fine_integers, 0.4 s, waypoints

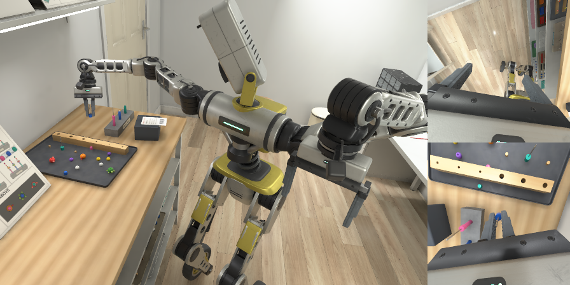R 171 -700 109, 17 19 -97, 75 -66 0, 13. L 384 348 374, 0 0 -100, 0 -100 0, 110. Base. Camera 859 404 742, -72 -46 -52, -58 81 10
17150,-70032,10938,-27440,-12449,-3642,1304,38432,34785,37409,-31416,-7,-6,11000,0,0,0

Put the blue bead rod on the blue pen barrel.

9248,-68963,12565,-23449,-18195,-3029,898,38444,34774,37393,-31414,-10,-6,11000,-20,0,0
